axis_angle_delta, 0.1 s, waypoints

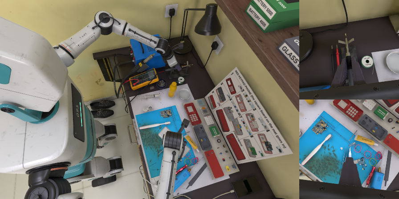R 504 -152 120, 22 13 -97, 51 -86 0, 0. L 699 309 76, 53 1 -85, 1 -100 0, 15. Base. Camera 333 -268 898, 13 43 -89, 97 -26 2

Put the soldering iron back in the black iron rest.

right position: 0.0 0.0 0.0; gripper: 0.0
left position: -0.2 -0.2 3.0; gripper: 0.0
base: 0.0 0.0 0.0
